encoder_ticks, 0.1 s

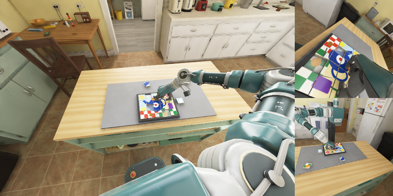R joints 90 74 -114 104 -59 45 115, 439 -248 31, -3 1 -100, 26 97 0, 24, tips 17 20 107, 16 74 108, 6 44 72, -10 40 64, -22 40 57. Torso joints 656. Base. Camera 122 -29 578, 55 -19 -81, -33 -94 0
3070,2892,747,3236,1375,2557,3358,24,17,20,107,16,74,108,6,44,72,-10,40,64,-22,40,57,656,0,0,2048

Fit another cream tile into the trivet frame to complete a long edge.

3079,2908,759,3215,1390,2584,3350,33,16,14,109,15,80,110,6,44,73,-10,41,65,-21,39,59,656,0,0,2048
